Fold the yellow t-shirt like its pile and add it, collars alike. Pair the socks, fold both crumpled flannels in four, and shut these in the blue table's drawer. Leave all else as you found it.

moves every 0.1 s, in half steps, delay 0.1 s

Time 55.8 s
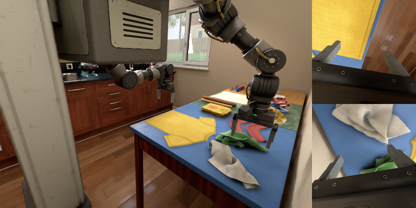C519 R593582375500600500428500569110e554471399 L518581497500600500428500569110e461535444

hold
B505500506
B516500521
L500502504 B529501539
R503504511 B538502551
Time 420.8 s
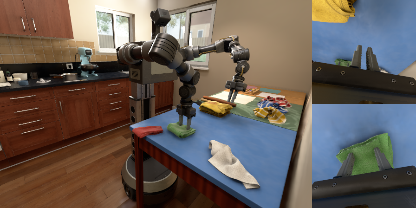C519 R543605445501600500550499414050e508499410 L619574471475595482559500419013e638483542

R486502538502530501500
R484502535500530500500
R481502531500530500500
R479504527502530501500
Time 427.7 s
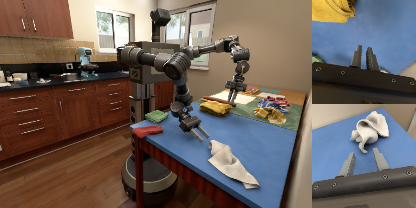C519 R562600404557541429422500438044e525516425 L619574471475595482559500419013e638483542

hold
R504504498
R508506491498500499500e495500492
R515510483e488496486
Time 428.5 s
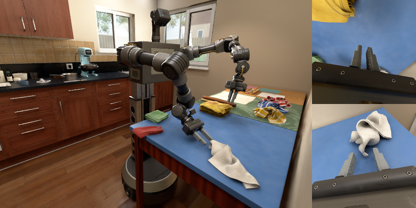C519 R566603400557540428422500438044e520515421 L619574471475595482559500419013e638483542

R518510483500500500500e481500481
R513506487e488500488
R508506491e492500493
R505504496e497498493
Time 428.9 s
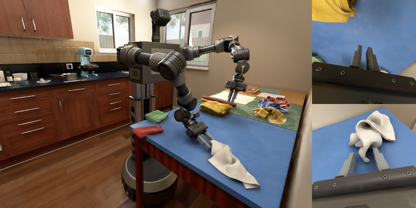C519 R570605396557540428421500438044e518515418 L619574471475595482559500419013e638483542

R502500497
hold
hold
R499500502500500500460
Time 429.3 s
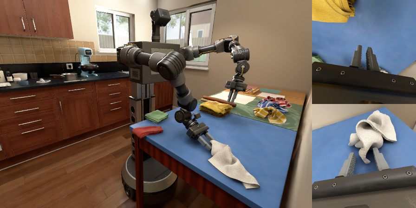C519 R570605396557540428421500438044e517515417 L619574471475595482559500419013e638483542

R499500502500500500460
R500500500500500500460
R500500500500500500470
hold
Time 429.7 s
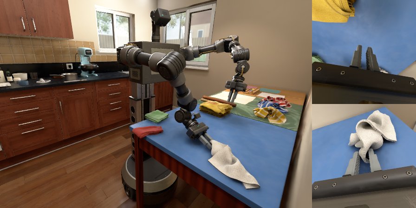C519 R570605396557540428422500438009e517515418 L619574471475595482559500419013e638483542

hold
hold
hold
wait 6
R498490499505498503500e497476493 L499498497499500502531
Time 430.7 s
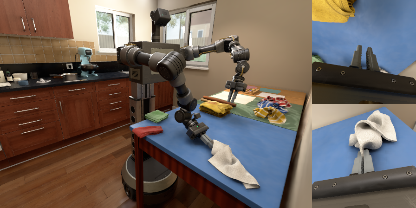C519 R570605396557540428421500438003e517515417 L619574471475595482559500419013e638483542

R497478501509496508500e489454487 L497496493497500505500
R499460502517492515500e475422476 L494494491495502509500
R500452504521490520500e465410472 L493492489491502511500
R499446506524488522500e454408468 L491494488490504513500
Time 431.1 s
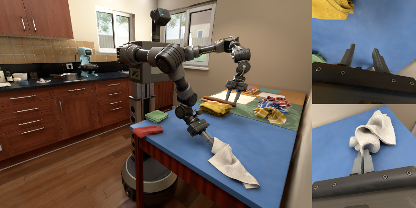C519 R570599396556551435424499435003e513503413 L618573469470593479558500419044e639484543

R499442506524486522500e445414467 L493492489490502513500
R499442506524486522500e438426467 L491492488493502512500
R499442506523486521500e434438470 L493490489493502512500
R498440508518482520500e434458470 L491490488492504514500
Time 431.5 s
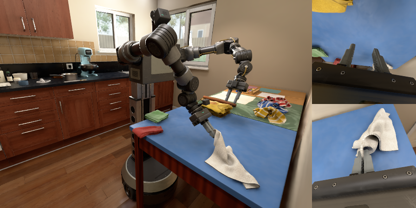C519 R569588397552569449430499429003e502488407 L617571467462589474557500418044e640486545

R499440509514478520500e433468471 L493490489490504513500
R497438512511474521500e438476474 L495490490490504513500
R498438515511474521500e453470485 L495488490492504514500
R497434517511474521500 L494488491491504515500
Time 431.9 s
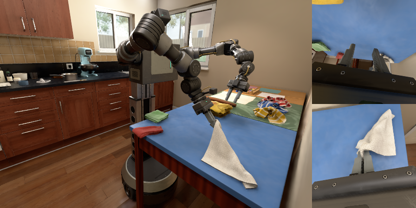C519 R569576399549579463443497418003e490482403 L616569465454584470554500416044e641489547

R496436519511474521500 L492488490491504515500
R494436522509474520500 L495490492492504514500
R494436525509474520500 L495488492492504514500
R494438525511474521500 L494488491492504514500
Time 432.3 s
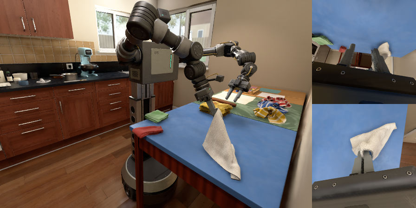C519 R568563403543587476458496409003e486472405 L614567463445577467552501415044e642492548

R494440525511474521500 L492488490491506515500
R493442526510476522500 L494488491492506514500
R491444527510474522500 L495490492492504514500
R491448527509474520500 L494490491492504514500
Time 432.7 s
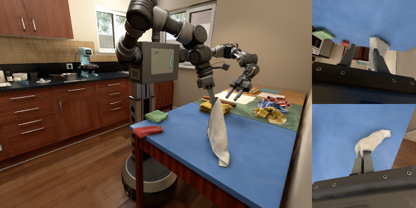C519 R567552408533594489475498403003e486464409 L613565461437570465549501413044e642495548

R490452524507474519500e511460528 L494490491492504514500
R491456523504472516500e512460531 L492490493492504514500
R492458521501470514500 L492492493493502512500
R490460524498468511500 L494492494493502512500
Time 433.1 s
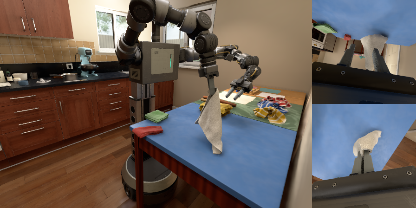C519 R565543413523597497493499400003e488456414 L612563460430562463547500412044e643499548

R490458524498468511500 L494492494495502511500
R487460525498468511500 L492492493495502511500
R487462525497468512500 L494490491493502512500
R486464527497468512500 L492492493493504512500
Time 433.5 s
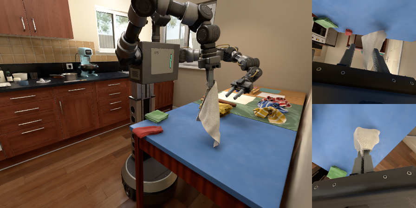C519 R563535418516599500515498401003e489450420 L610561458425555462545500411044e643502548

R488464528498468511500 L494492494493504512500
R487466529497468510500 L494492494495502511500
R484468530497466510500 L492494493495502511500
R482470529498466511500 L492492493495502511500
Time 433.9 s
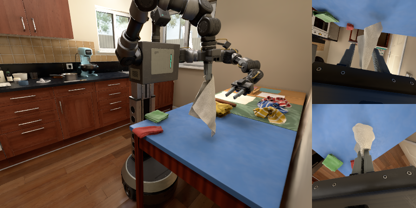C519 R560528424509600501536497407003e490444426 L609560457420547462544501410044e643505547

R482472529498468511500 L494494494493502512500
R486476527498472511500 L493494496494502510500
R488482523497476510500 L495496497495502509500
R491488518499482506500 L497496498496502507500
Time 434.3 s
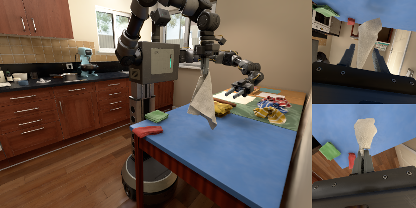C519 R557524429502600500554499416003e492439432 L608559456417540461542500409044e642508547

R492490514500486504500 L498498496497502505500
R495494509501492503500
R496498502
hold
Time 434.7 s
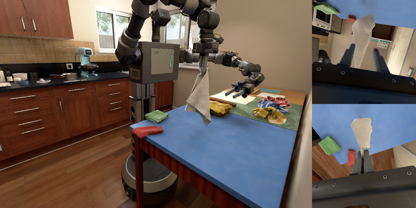C519 R556522431500600500559500419003e492438434 L608559455416538462541500409044e642510546

hold
hold
hold
hold
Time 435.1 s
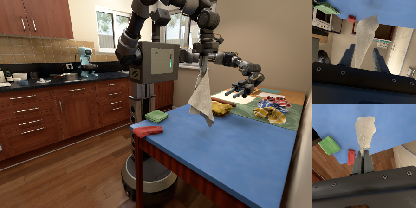C519 R556522430500600500559500419003e492438434 L608559456416538462541500409044e642510546

hold
hold
hold
hold
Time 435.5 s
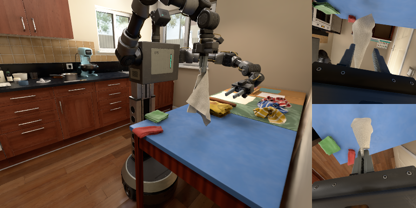C519 R556522430500600500559500419003e492438434 L608559456416538462541500409044e642510546

hold
hold
hold
hold
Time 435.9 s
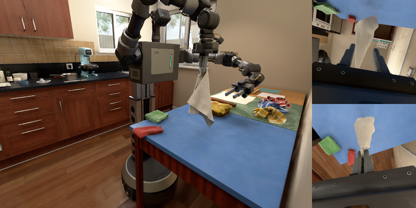C519 R556522430500600500559500419003e492438434 L608559456416538462541500409044e642510546

hold
hold
hold
hold
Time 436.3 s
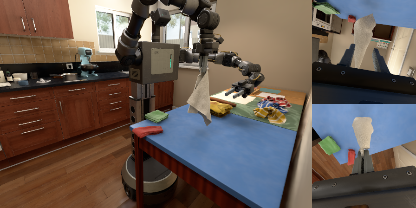C519 R556522430500600500559500419003e492438434 L608559456416538462541500409044e642510546

hold
hold
hold
hold
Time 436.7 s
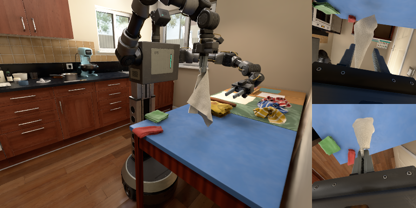C519 R556522430500600500559500419003e492438434 L608559456416538462541500409044e642510546

hold
hold
hold
hold
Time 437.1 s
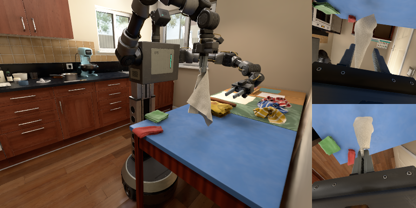C519 R556522430500600500559500419003e492438434 L608559456416538462541500409044e642510546

hold
hold
hold
hold
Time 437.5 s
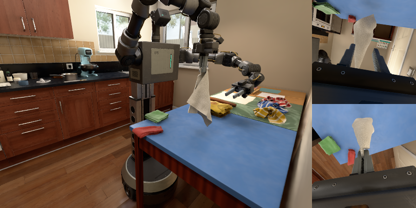C519 R556522430500600500559500419003e492438434 L608559456416538462541500409044e642510546

hold
hold
hold
hold
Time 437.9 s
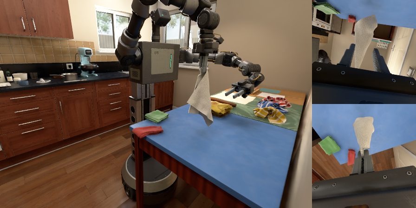C519 R556522430500600500559500419003e492438434 L608559456416538462541500409044e642510546

hold
hold
hold
hold
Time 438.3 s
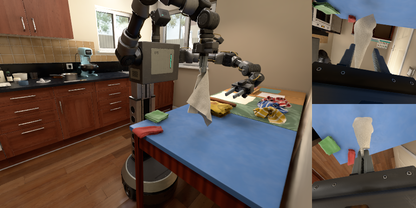C519 R556522430500600500559500419003e492438434 L608559456416538462541500409044e642510546

hold
hold
hold
hold
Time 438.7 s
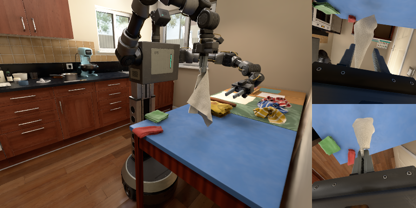C519 R556522430500600500559500419003e492438434 L608559456416538462541500409044e642510546

hold
hold
hold
hold
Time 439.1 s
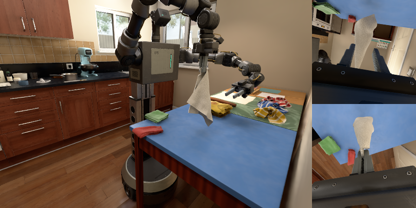C519 R556522430500600500559500419003e492438434 L608559456416538462541500409044e642510546

hold
hold
hold
hold
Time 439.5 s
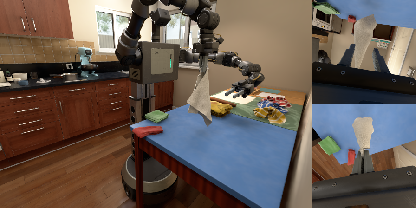C519 R556522430500600500559500419003e492438434 L608559456416538462541500409044e642510546

hold
hold
hold
hold
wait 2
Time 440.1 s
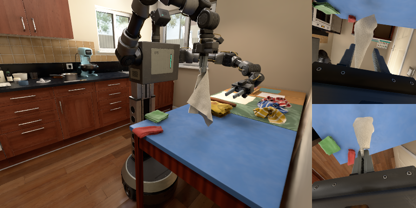C519 R556522430500600500559500419003e492438434 L608559456416538462541500409044e642510546

hold
R500500500500506500500
R500500500500514500500
R500500500500524500500
R500500500500532500500
R499500502499536497500
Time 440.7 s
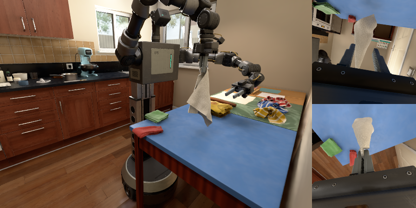C519 R556522430500600500549500413003e492439433 L608559456416538462541500409044e642510546

R499498502499536497500
R499498502500536500500
R500498500500538500500
R502500501500538500500e499502497
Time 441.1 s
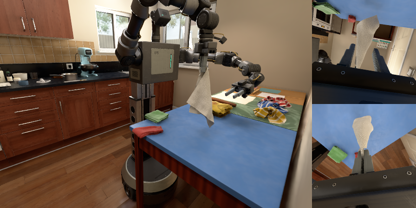C519 R556522431501600500527500404003e492440431 L608559456416538462541500409044e642510546

R500500500499538497500
R498500499501536498500
R498500499500538500500
R500500500500538500500
